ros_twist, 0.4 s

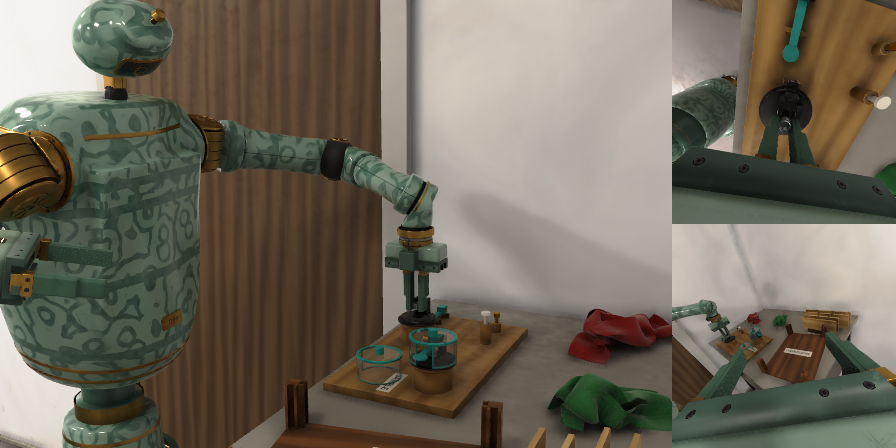R 318 -367 319, 79 57 -20, 58 -81 -4, 110. L 508 296 95, 1 0 -100, 99 -13 1, 15. Base. Camera 891 -1030 544, -37 90 -20, 93 38 -2

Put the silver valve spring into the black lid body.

right_twist: {linear: {x: 0.000, y: 0.000, z: 0.000}, angular: {x: 0.00, y: 0.00, z: 0.00}}
right_gripper: {position: 0.110}
left_twist: {linear: {x: 0.000, y: 0.007, z: -0.008}, angular: {x: 0.00, y: 0.01, z: 0.00}}
left_gripper: {position: 0.011}
cmd_vel: {linear: {x: 0.000, y: 0.000}, angular: {z: 0.000}}
